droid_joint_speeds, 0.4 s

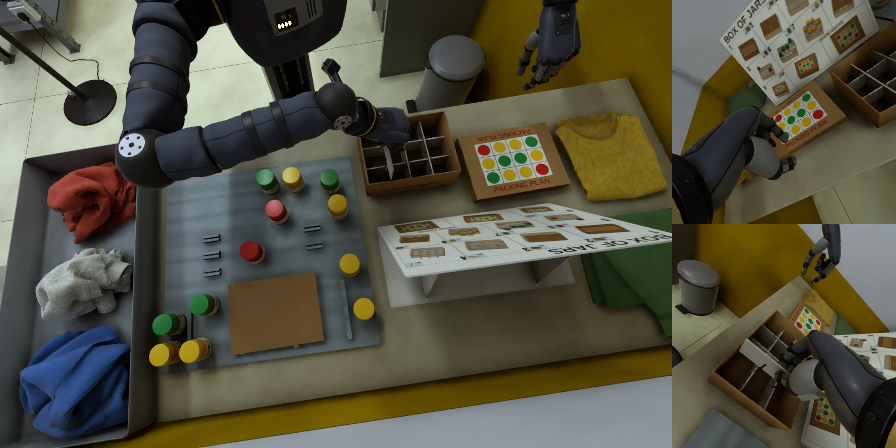R joints 91 29 -90 110 89 -52 4, 440 48 117, 0 3 -100, 19 98 3, 0, tips 16 42 123, 21 56 125, 4 54 122, -10 40 66, -22 39 59. L joints 76 88 -67 116 87 -62 10, 473 377 153, 0 0 -100, -94 33 0, 13, tips 15 -27 124, 15 -66 125, 7 -44 74, -10 -40 66, -22 -39 59. Torso joints 579. Base. Camera 729 -193 733, -27 8 -96, 47 88 -6

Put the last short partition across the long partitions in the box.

[-0.09, 0.01, 0.02, -0.07, 0.12, 0.02, -0.10, 1.00, 0.000, 0.000, 0.000, 0.000, 0.000, 0.000, 0.000, 0.000, 0.000, 0.000, 0.000, 0.000, 0.000, 0.000, 0.000, 0.00, 0.00, 0.00, 0.00, 0.00, 0.00, 0.00, 0.87, 0.000, 0.000, 0.000, 0.000, 0.000, 0.000, 0.000, 0.000, 0.000, 0.000, 0.000, 0.000, 0.000, 0.000, 0.000, 0.000, 0.000, 0.000, 0.000]
